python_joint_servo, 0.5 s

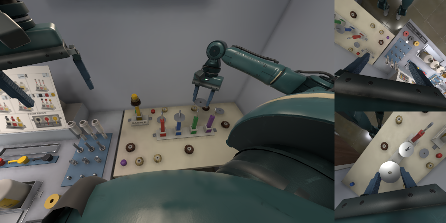R joints 34 75 -29 105 94 -101 86, 371 -388 247, -12 21 -97, 88 48 -1, 53. L joints 118 22 -91 94 -63 98 -107, 414 49 448, 0 0 -100, 0 100 0, 110. Torso joints 494. Base. Head -31 47. Camera 97 -41 621, 58 -35 -73, -52 -85 0
right.servo_j([0.591, 1.310, -0.499, 1.838, 1.638, -1.760, 1.501])
right.gripper.move(0.053)
left.servo_j([2.064, 0.386, -1.593, 1.633, -1.102, 1.702, -1.868])
left.gripper.move(0.110)
torso.move(0.494)
base.move(0.000, 0.000, 0.000)
head.move(-0.547, 0.822)

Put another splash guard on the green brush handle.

right.servo_j([0.547, 1.300, -0.509, 1.832, 1.610, -1.712, 1.491])
right.gripper.move(0.041)
